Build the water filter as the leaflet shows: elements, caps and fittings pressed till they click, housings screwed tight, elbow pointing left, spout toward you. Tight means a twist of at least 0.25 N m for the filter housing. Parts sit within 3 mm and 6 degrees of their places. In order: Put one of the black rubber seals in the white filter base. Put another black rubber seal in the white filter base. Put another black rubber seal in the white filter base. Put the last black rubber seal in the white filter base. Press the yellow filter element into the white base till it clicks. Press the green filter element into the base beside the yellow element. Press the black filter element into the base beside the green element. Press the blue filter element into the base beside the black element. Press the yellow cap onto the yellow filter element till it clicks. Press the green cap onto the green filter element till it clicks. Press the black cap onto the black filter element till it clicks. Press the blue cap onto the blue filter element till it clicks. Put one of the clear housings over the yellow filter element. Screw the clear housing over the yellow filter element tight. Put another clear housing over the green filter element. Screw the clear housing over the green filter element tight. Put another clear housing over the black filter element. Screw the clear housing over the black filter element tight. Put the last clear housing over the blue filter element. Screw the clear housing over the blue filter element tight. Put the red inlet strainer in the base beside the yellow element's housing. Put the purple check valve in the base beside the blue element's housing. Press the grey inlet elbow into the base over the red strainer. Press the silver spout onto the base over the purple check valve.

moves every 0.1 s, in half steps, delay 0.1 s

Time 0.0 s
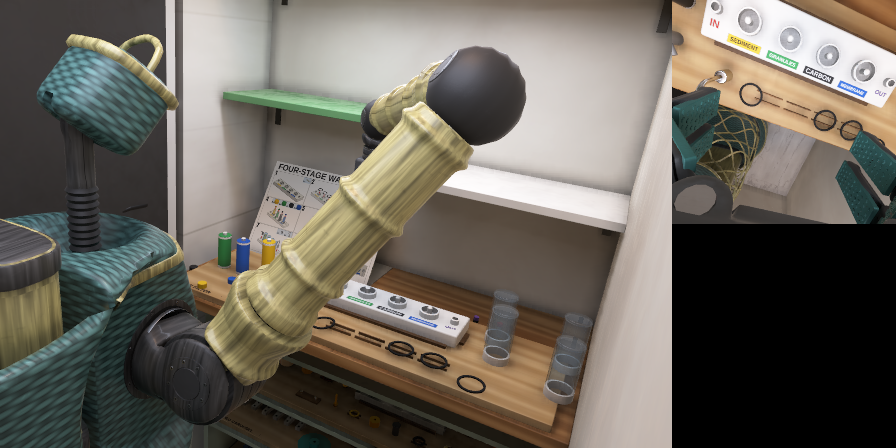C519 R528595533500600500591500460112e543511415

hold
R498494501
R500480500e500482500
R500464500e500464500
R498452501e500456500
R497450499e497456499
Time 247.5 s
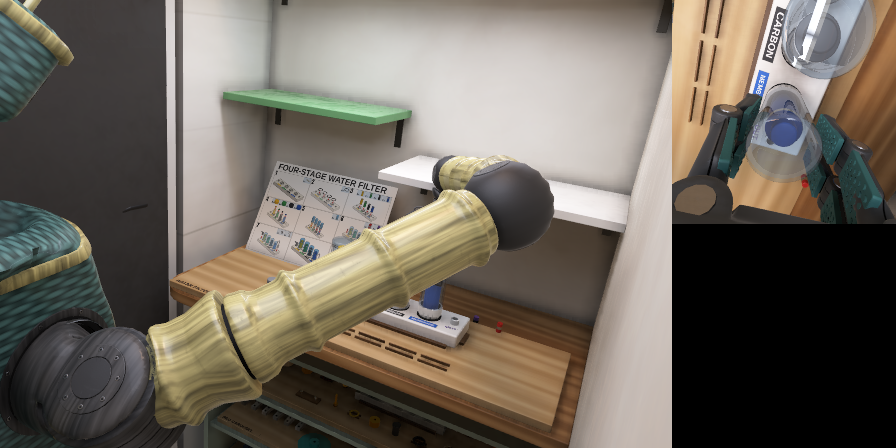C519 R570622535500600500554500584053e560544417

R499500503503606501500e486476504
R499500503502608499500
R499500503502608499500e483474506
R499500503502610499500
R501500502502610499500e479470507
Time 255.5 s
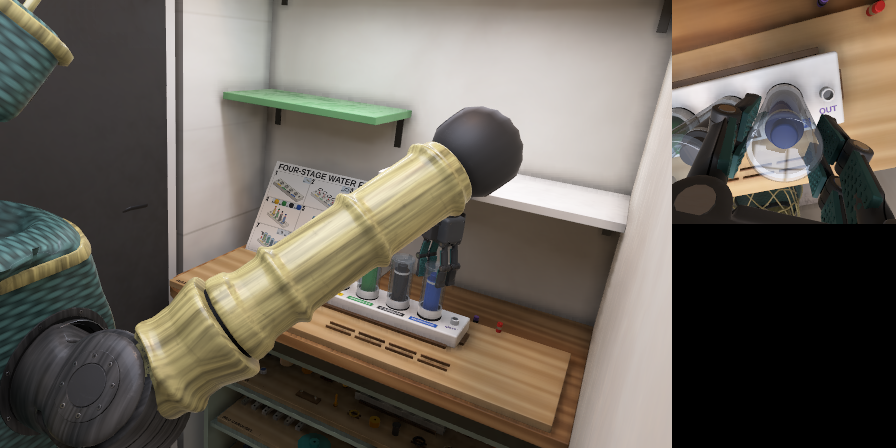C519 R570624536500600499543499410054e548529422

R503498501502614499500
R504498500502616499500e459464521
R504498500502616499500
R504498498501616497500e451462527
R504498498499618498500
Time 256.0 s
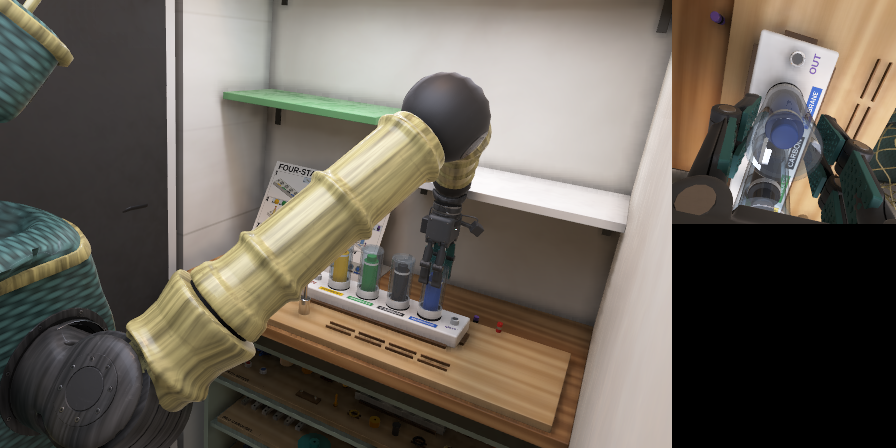C519 R570624536499600500441499420054e538520428

R505496497499618498500e443464535
R505496497499618498500
R505496497499618498500e438472542
R505496497497588499500
R505494497497538499514
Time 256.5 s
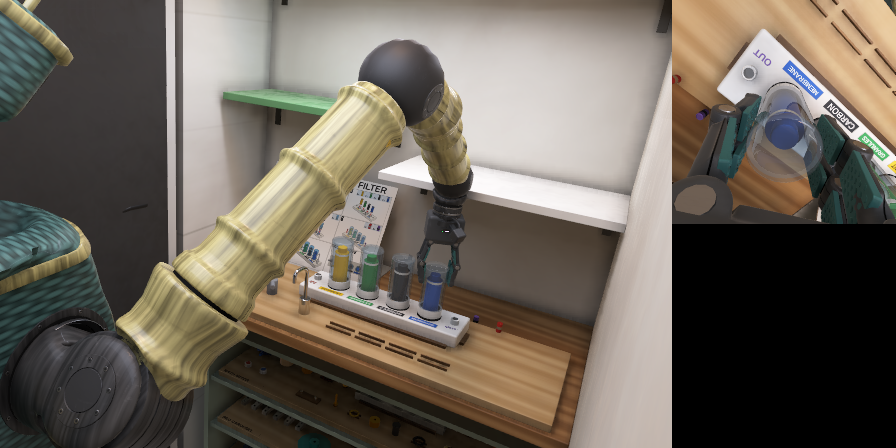C519 R569624536499600501401499514054e523511437

R505494497497510499509
hold
hold
hold
R497500499500470500500
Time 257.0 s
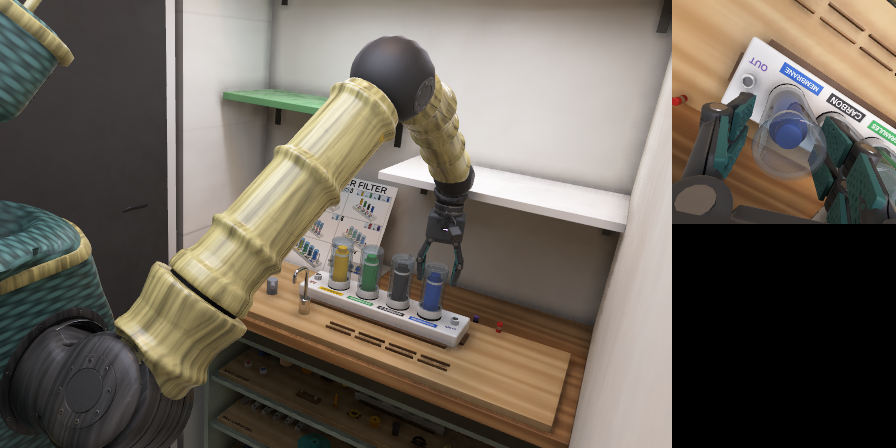C519 R570624536500600500403500523063e520510439

R497502499500426500500e539514471
R500502500500398500500
R500502500500390500500e556528463
R496500502499390498500e556532463
R496500502499390498500
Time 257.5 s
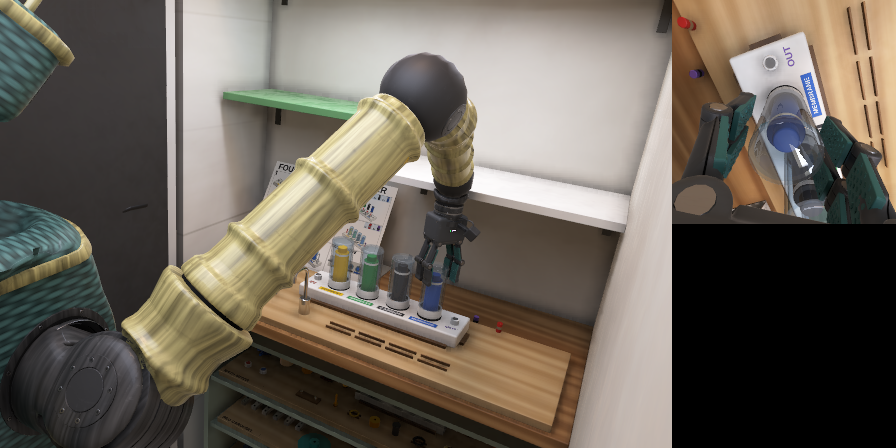C519 R570624536500600500415500447063e530514433

R498498501500390500500
R498500501500390500500e548536471
R497500499500390500500
R498502501500390500500e540538477
R498500501500392500500
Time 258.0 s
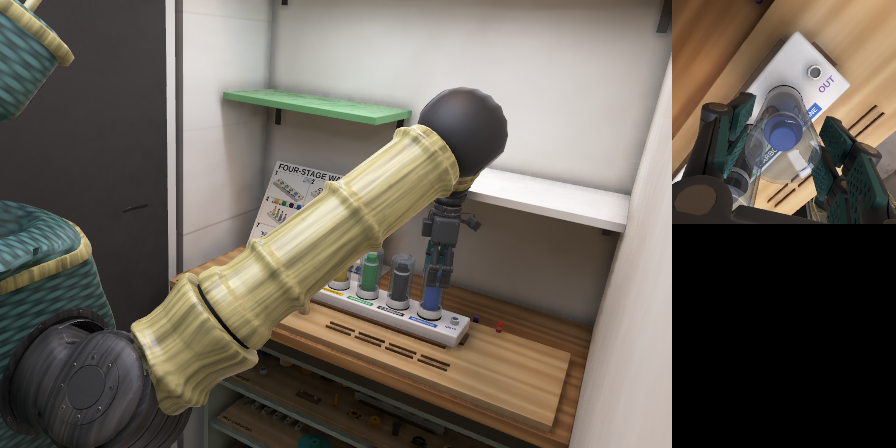C519 R570624536500600500503500400063e543523425

R498500501500390500500e535536481
R498498501499390498500
R498500501499390498500e529536487
R496500502500392500500
R498500501500394500500
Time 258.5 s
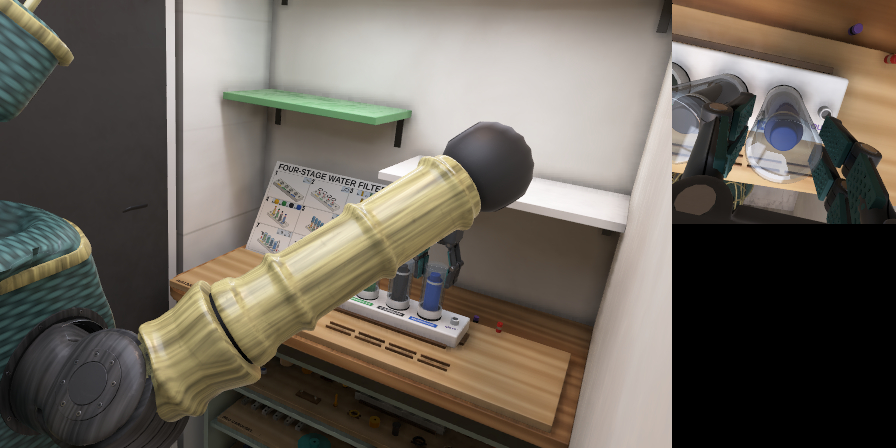C519 R570624536500600500588500452063e552533420

R498500501500396500500e524532489
R497500499500394500500
R500500500500396500500e520530491
R498500501499396498500
R496500502499396498500e515526493
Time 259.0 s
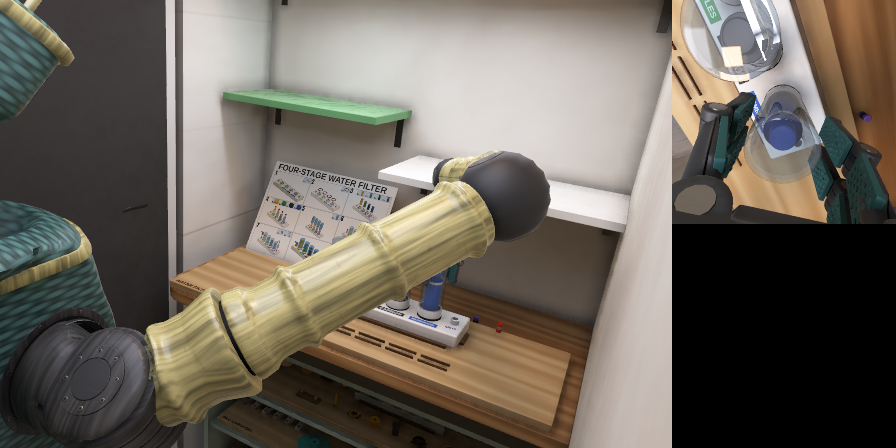C519 R571624536500600500588500548063e558541418

R496498500500394500500
R500498500500394500500
R500500500500396500500e514526496
R496500502500396500500
R498500501500394500500
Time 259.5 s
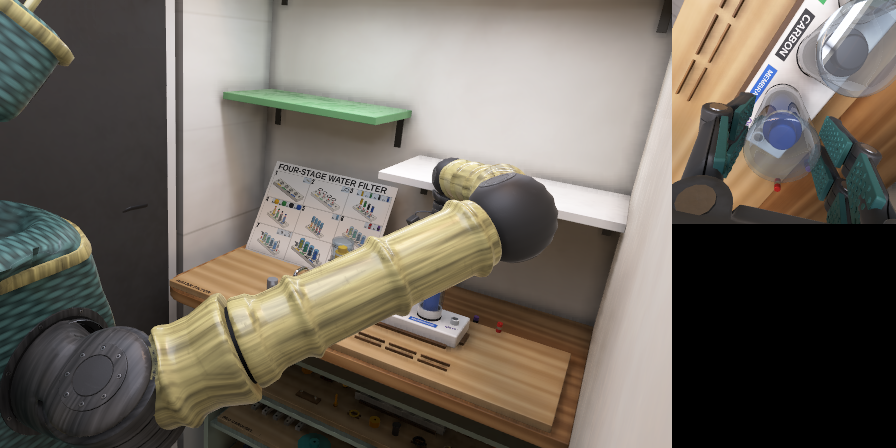C519 R570624536500600500507500600063e562548416

R497498499502402499500e511520495
R497498499502440499500
R498500501500480500500
R498500501
hold
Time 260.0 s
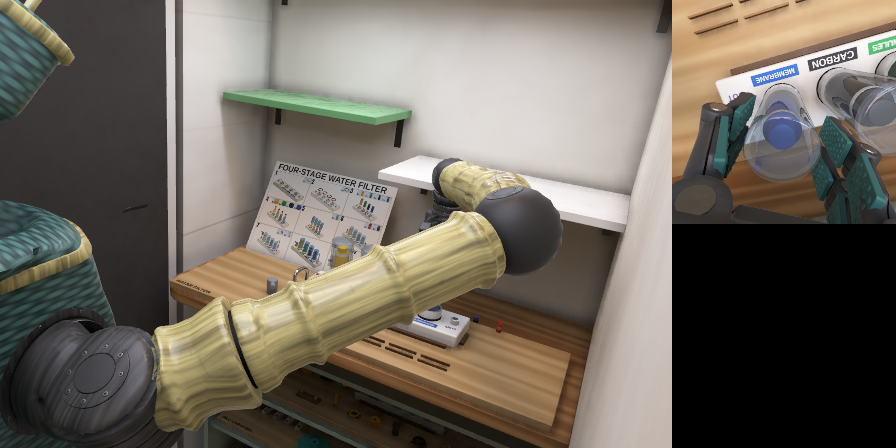C519 R570624536499600500452500588063e564552416

hold
hold
R498500501500500500483
R498498501
hold
hold
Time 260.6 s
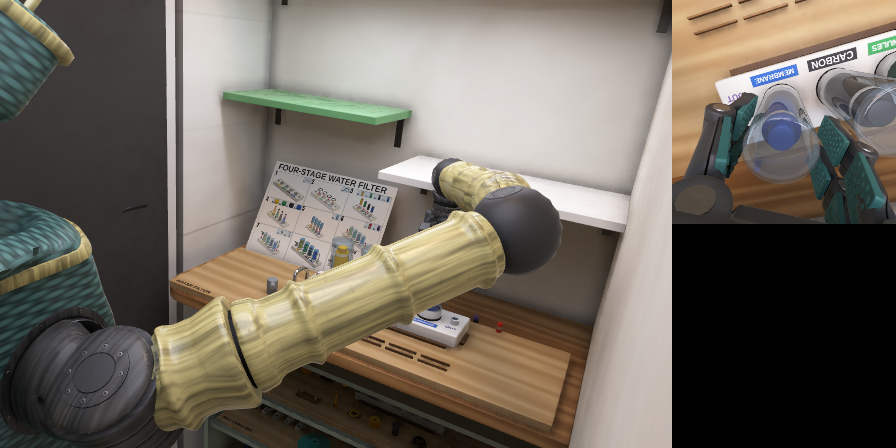C519 R570624535499600500452500588054e564552416

hold
hold
R497500503500524500490e489478505
R499500503500566500500
R499500503500594500500
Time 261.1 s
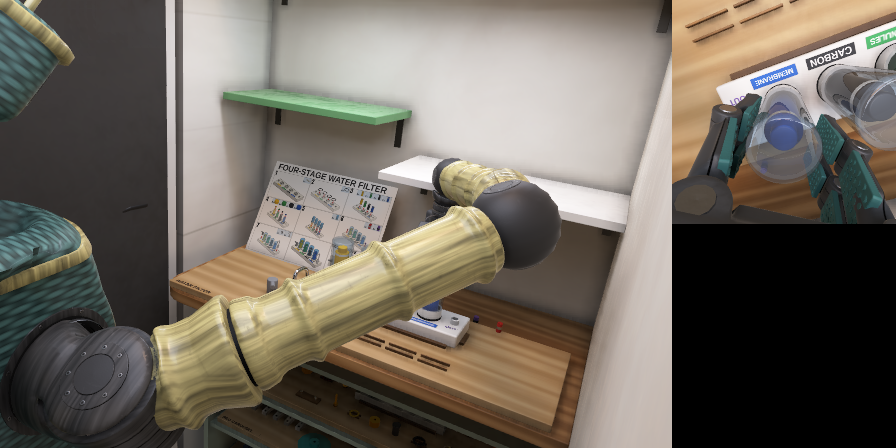C519 R570624535499600500465500594053e563550416

R499500503500604500500
R499500503500604500500
R499500503500606500500e483472506
R499500503500604500500
R499500503500606500500e482474508
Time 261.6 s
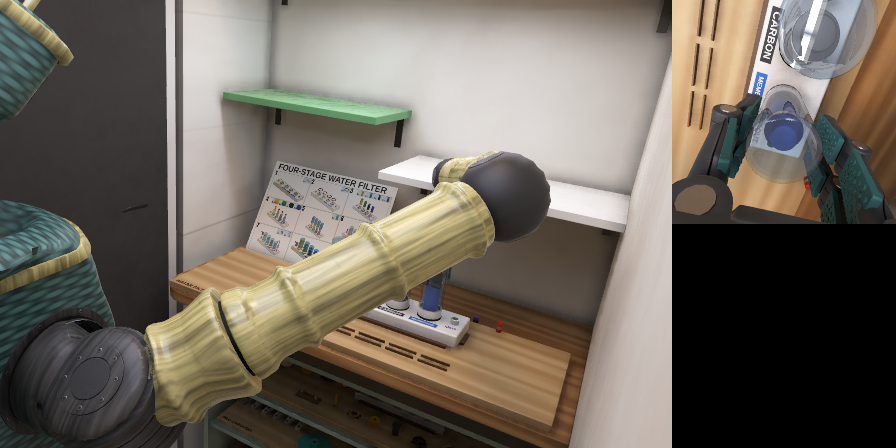C519 R570624535500600500557500582053e558542417

R499500503500606500500
R500500500500606500500
R500498500500610500500e476468511
R500498500500612500500
R500498500501610502500e472468515
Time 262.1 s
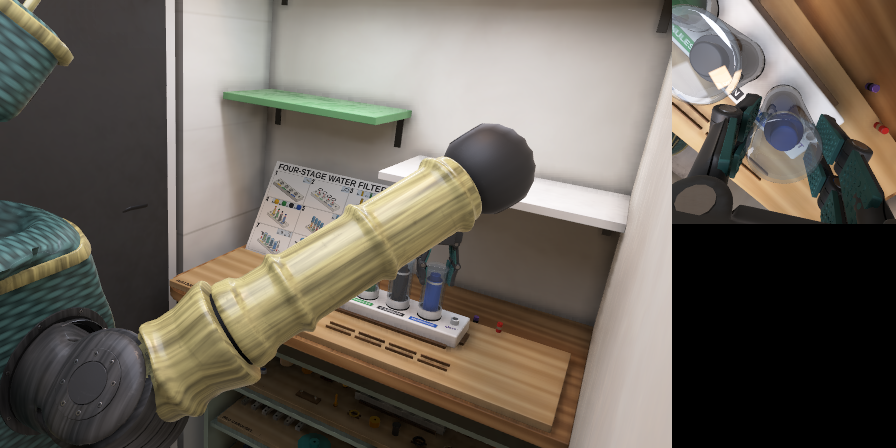C519 R570624536500600500600500495053e552534420

R500498500501610502500
R500498500501610502500e471468518
R502498499501608502500
R502498499501608502500e465468520
R502498499501610502500
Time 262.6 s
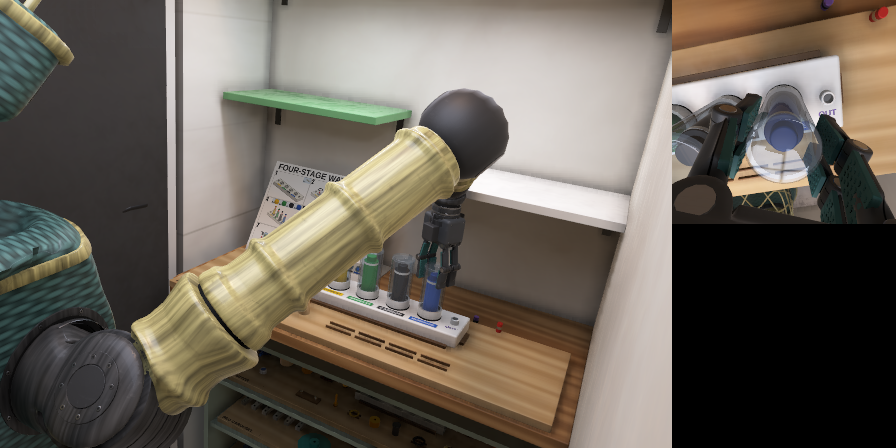C519 R570624536500600500547499412053e544524425

R502498499502610499500e458468524
R502496499502610499500
R504496498502610499500e453468528
R504496500502610499500
R504496500502602499500e449472532
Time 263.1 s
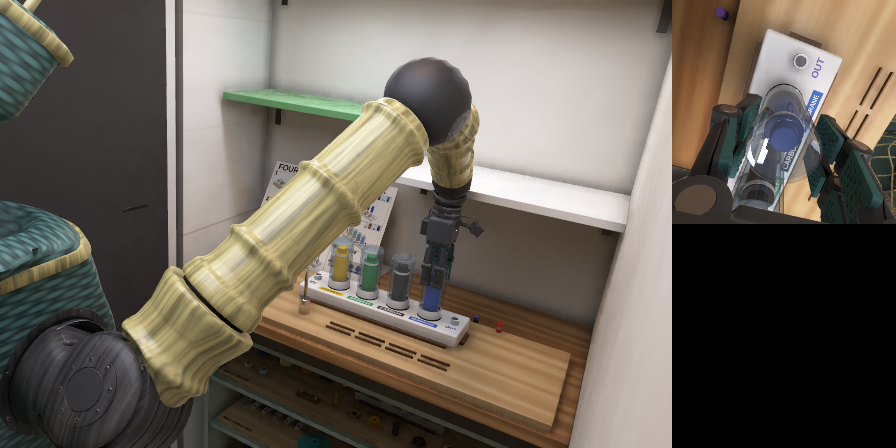C519 R570625536499600500448499415053e532516432

R504496500499584498500
R504494500499564498500e466484522
R506494499499556498500
R506494499499550498500
R506494499499530498500
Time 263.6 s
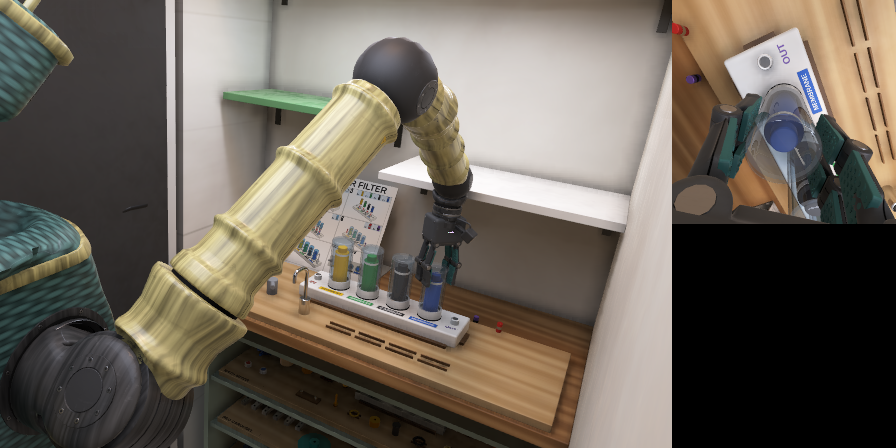C519 R569625536499600500405499467053e521511439

hold
hold
R502500499500500500500
hold
hold
R502500499
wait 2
R502500499500502500500
R502500499500504500500
hold
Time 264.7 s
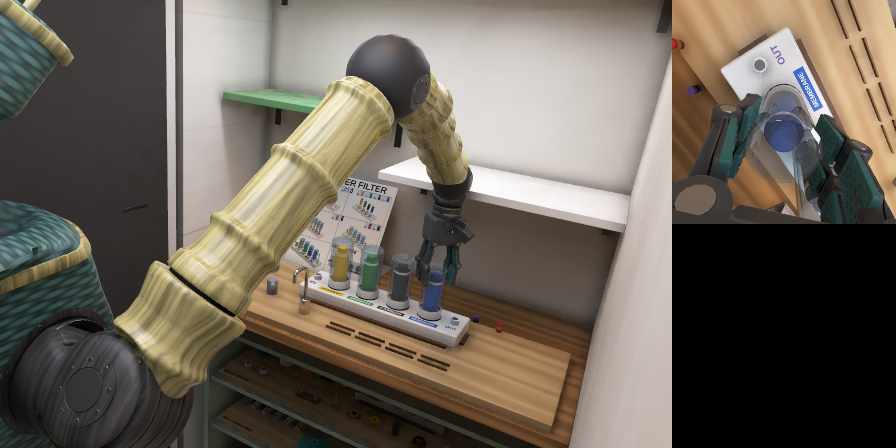C519 R569625536499600499403499474053e519510441

hold
R500500500500500500500
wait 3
R500500500500500500515
R500500500500500500510
hold
hold
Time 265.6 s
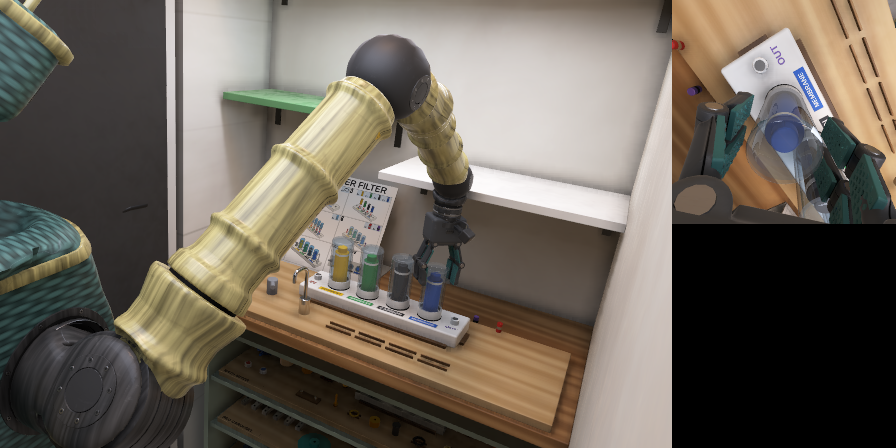C519 R570625536499600500403499475064e519510441

R497498499500496500500
R499498498500490500500
R502500499500476500500
R502500499500458500500
R508496490500448500500
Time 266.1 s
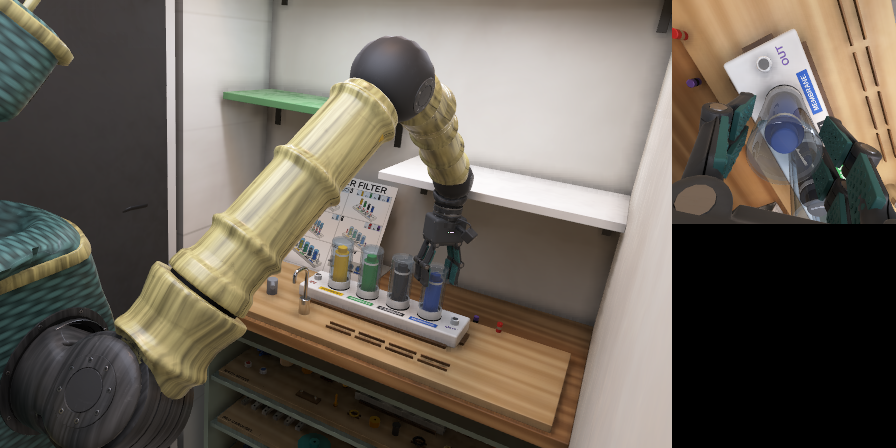C519 R570625536499600500408499462063e520510440

R522488472500450500500e540506457
R540480453500462500500e542502443
R561470432500478500500e539496431
R571466421500488500464e535494427
R569472420e531496433
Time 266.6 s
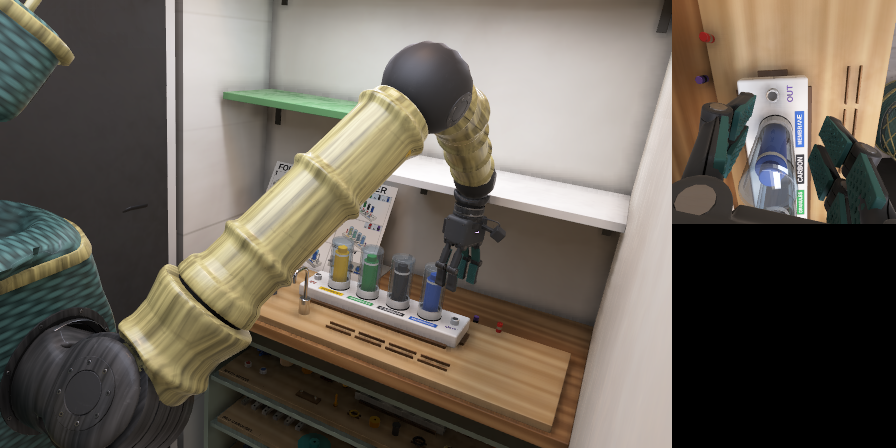C519 R581620524499600500426499433063e530511427

R556484430e523498445
R533498447
R513514461499496498500
R501526469501488493500
R500536480502478486500
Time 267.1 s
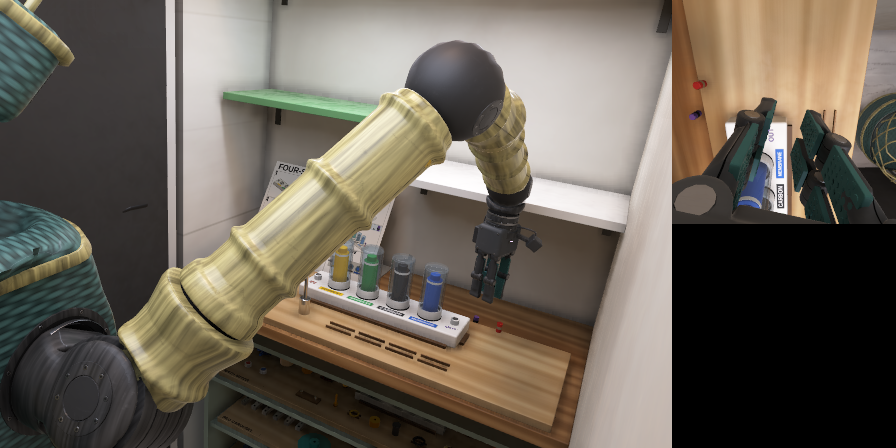C519 R592619508500600500429500430027e536510413

R512538503503464479500
R529540529504450472500e507510515
R545544550501440464500e507520534
R555544563498432457500e499522555
R557534575494432454500e487520568
